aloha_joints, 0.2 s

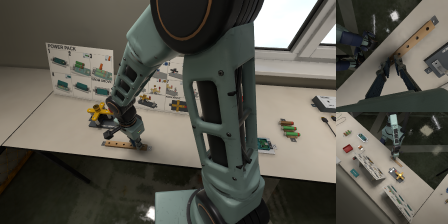R joints -23 23 21 126 -15 33 94, 317 254 836, 0 0 -100, 63 78 0, 16. Torso joints 294. Base. Camera -3 130 1427, 65 -4 -76, -6 -100 0
[-0.407, 0.398, 0.363, 2.195, -0.257, 0.584, 1.640, 0.12, 0.294, 0.000, 0.000, 0.000]

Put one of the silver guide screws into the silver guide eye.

[-0.408, 0.399, 0.362, 2.195, -0.257, 0.583, 1.641, 0.00, 0.294, 0.000, 0.000, 0.000]
